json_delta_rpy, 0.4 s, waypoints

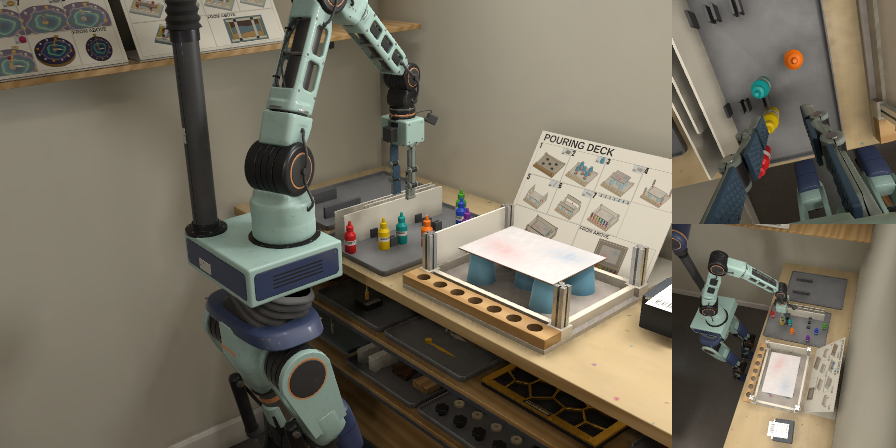R 455 111 1031, 0 0 -100, 0 -100 0, 41. Base. Camera -726 -1227 1647, 55 75 -37, 80 -60 -4

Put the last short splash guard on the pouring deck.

{"arm": {"position": {"x": -33.7, "y": 97.3, "z": -9.5}, "rotation": {"roll": 0.5, "pitch": 0.1, "yaw": -0.4}}}
